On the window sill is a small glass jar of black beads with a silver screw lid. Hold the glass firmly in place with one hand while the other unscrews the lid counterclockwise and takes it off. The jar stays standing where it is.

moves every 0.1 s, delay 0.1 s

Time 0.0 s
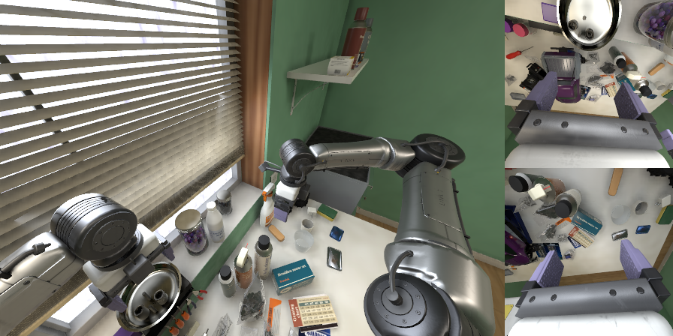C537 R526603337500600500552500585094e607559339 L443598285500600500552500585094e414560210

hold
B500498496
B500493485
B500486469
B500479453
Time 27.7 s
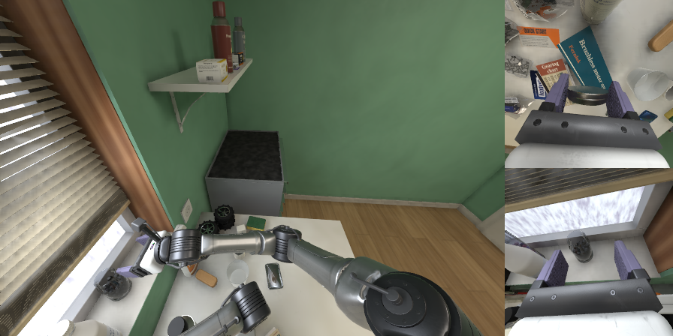C537 R413621309407536502502500600077e528638328 L487668279477597497484499599061e436603231

R534485512 L508514509501495495500
R528493508 L506510506501496496500
R520498504 L503507503
R510500502 L502503501500499499500
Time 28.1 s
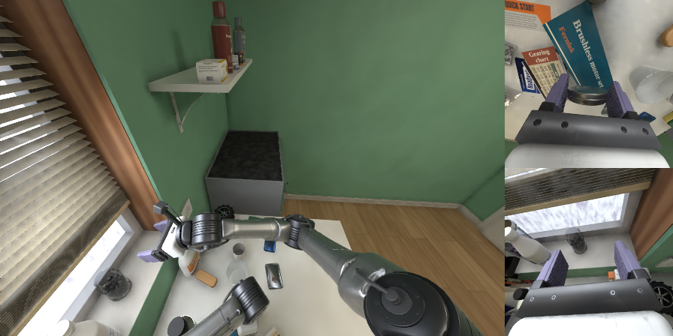C537 R427614314407536502502500600077e540633335 L490674283485599496477500597061e439610231

L500501500500500499500
R500500500
hold
L500500501500500500509
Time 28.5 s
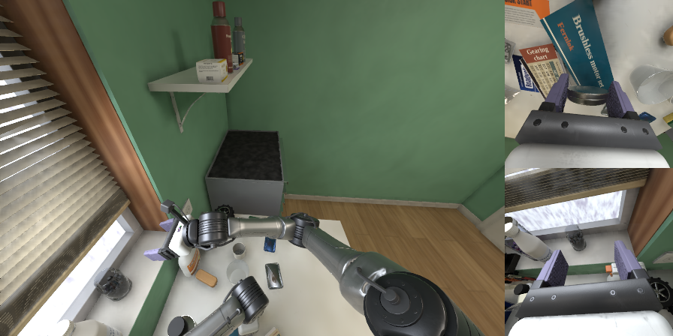C537 R430614315407536502502500600077e543633336 L491675284486599496477500597061e439611230

L500501500
L499503500
L498505499500500501500
L497505500e502508497
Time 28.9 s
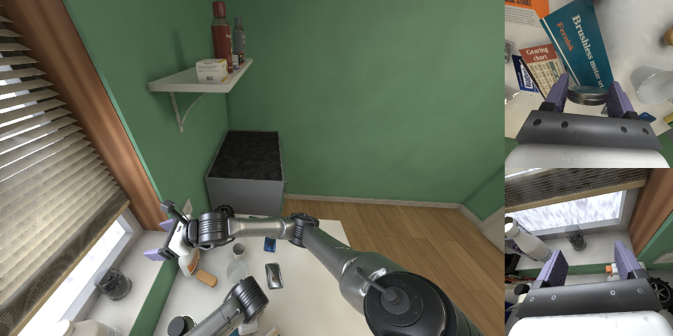C537 R430614315407536502502500600077e543633336 L491676284486599496477500597062e440611230

L497504499500500502500e502510496
L495505499500500503500e501510495
L494505498500500503500e501507497
L494504499499500503509
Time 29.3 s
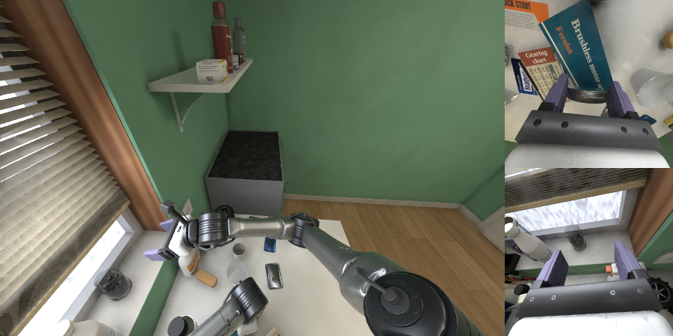C537 R430614315407536502502500600077e543633336 L489677283484599496477500597062e440614229

L494504499499499503500
L493503499500500503500
L493503498500500503500
L493503498500500503500
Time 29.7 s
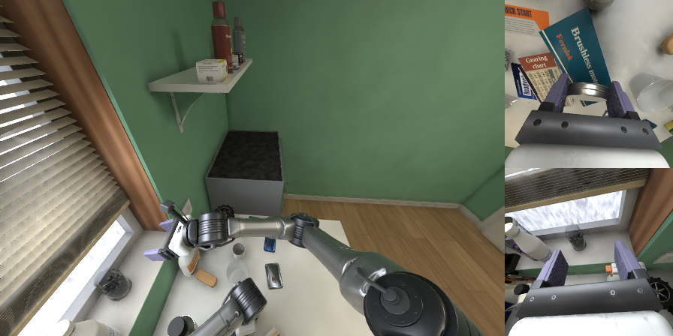C537 R430614315407536502502500600077e543633336 L487678283481598495477500597062e440615228

L495502499499500503500
L495502499
L495503499499500502500
L495504499500500502500
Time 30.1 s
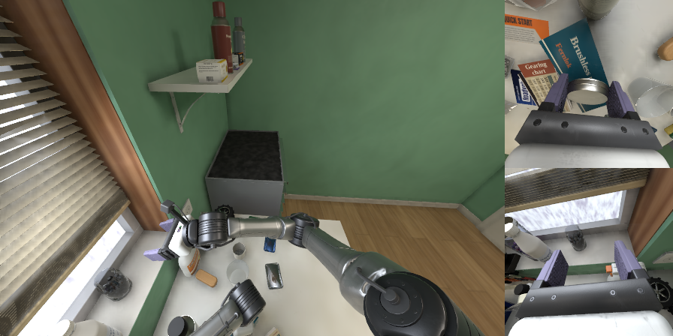C537 R430614315407536502502500600077e543633336 L485679282478597494477500597062e439615228

L495504499500500502500
L496503499500500502500
L496503499499500502500
L496504499499500502500
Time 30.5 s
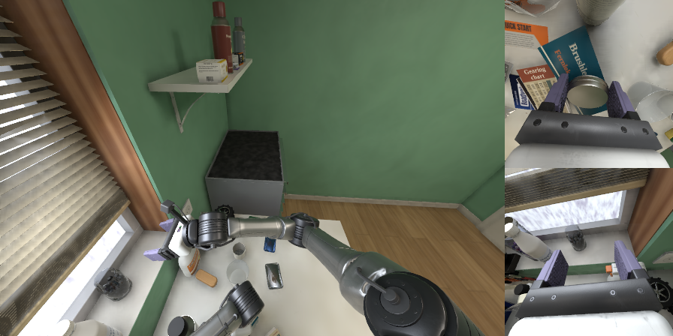C537 R430614315407536502502500600077e543633336 L483681282475597494477500597062e439615228

L497504499
L498503500500500501500
L498502500
L499501500500500501500
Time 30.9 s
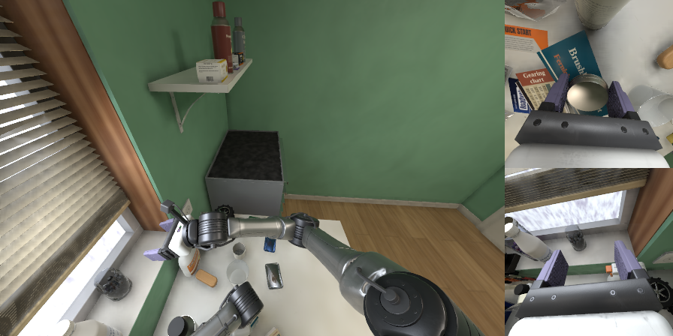C537 R430614315407536502502500600077e543633336 L482682281474596493477501597062e439615228

hold
hold
L500500500500500500512
hold
hold
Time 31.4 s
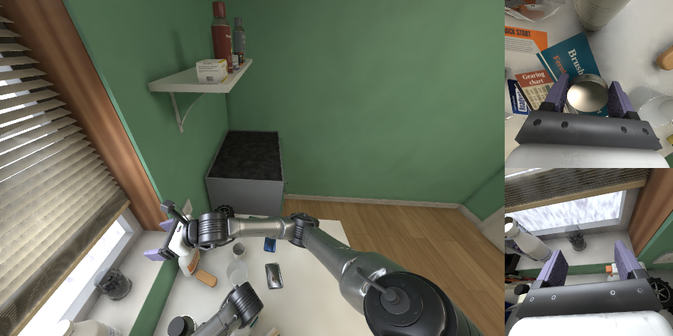C537 R430614315407536502502500600077e543633336 L482682281473596493477500597062e440615228

hold
hold
hold
L501499500
L501494500
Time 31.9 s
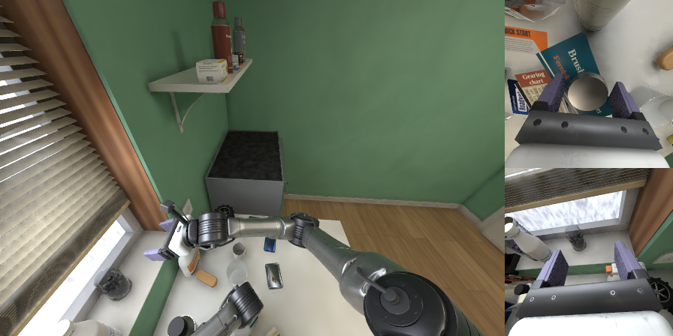C537 R430614315407536502502500600077e543633336 L482682281473596493477500597074e440615228

L503488500
L505481499
L508476497
L509473494e495486504
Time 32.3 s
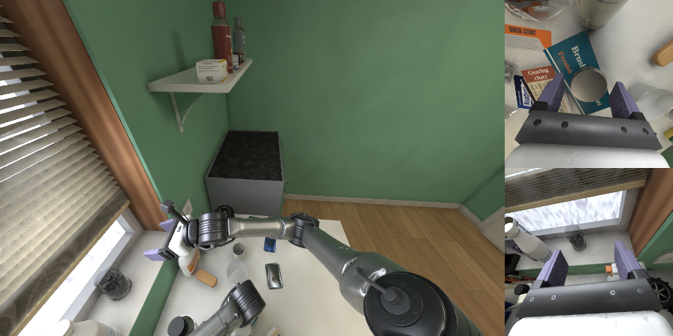C537 R430614315407536502502500600077e543633336 L483676281473596493477500597074e439614229

L508471492
L504469490
L501469488
L499471488
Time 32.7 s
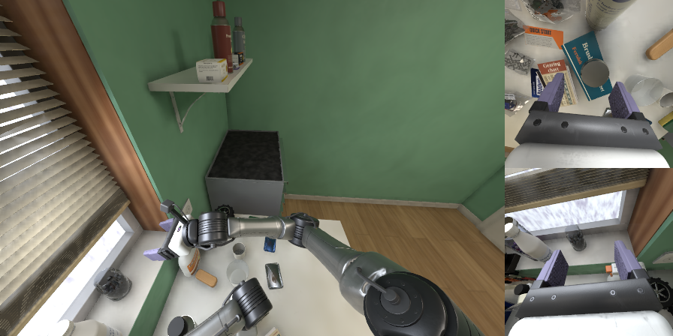C537 R430614315407536502502500600077e543633336 L486664278473596494477500597074e436608230

L500476490
L501484493
L502491496
L501497499
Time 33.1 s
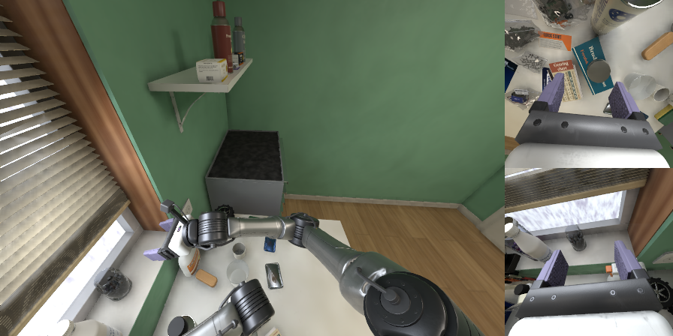C537 R430614315407536502502500600077e543633336 L486655274473596493477500597074e433604228

hold
L500500500
hold
hold
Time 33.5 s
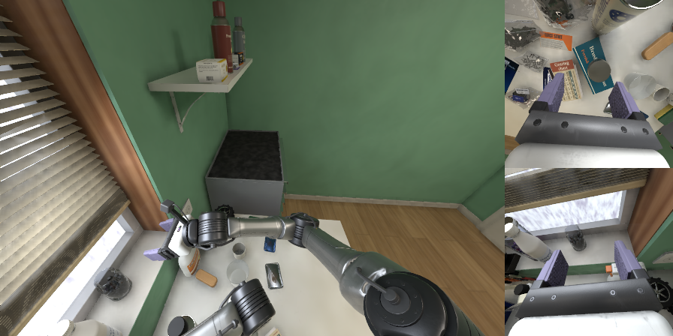C537 R430614315407536502502500600077e543633336 L486654274473596493477500597074e433604229

hold
hold
hold
hold
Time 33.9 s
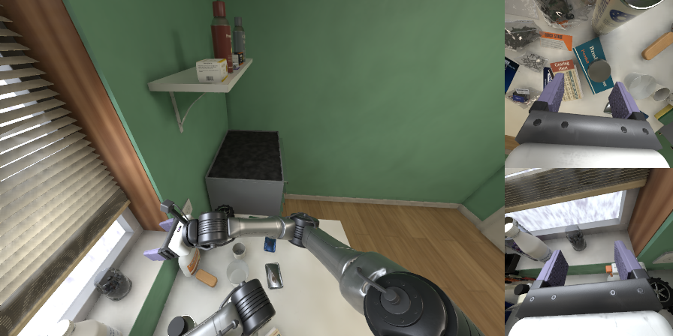C537 R430614315407536502502500600077e543633336 L486654274473596493477500597074e433604229

hold
hold
hold
hold
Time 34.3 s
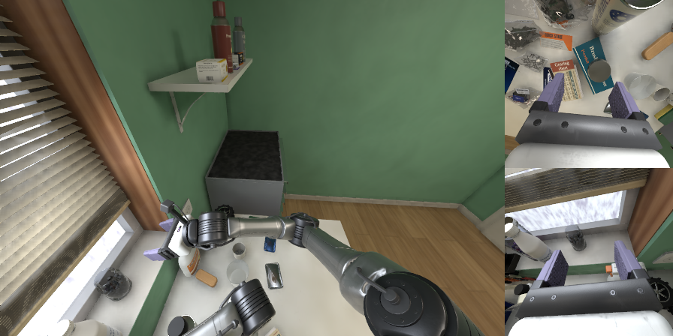C537 R430614315407536502502500600077e543633336 L486654274473596493477500597074e433604229

done
